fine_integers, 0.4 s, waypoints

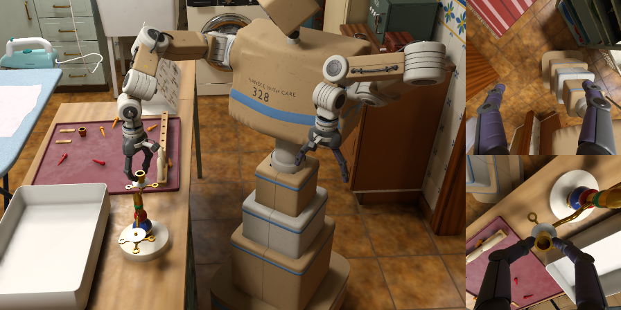R 495 -256 982, 0 0 -100, 100 1 0, 24, tips 0 -20 146, 0 20 147. L 261 228 1040, 0 0 -100, 0 -100 0, 126, tips 0 75 146, 0 -74 147. Base. Camera 1329 634 1894, -68 -45 -58, -54 84 -1
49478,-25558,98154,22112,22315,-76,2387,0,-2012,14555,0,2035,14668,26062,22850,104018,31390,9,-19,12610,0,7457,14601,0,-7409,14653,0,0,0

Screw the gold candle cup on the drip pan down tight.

49482,-25571,98221,27796,14660,-11,1011,0,-1918,14509,0,1834,14619,26055,22819,104044,31383,11,-11,12610,0,7458,14600,0,-7410,14652,-6,-8,-2
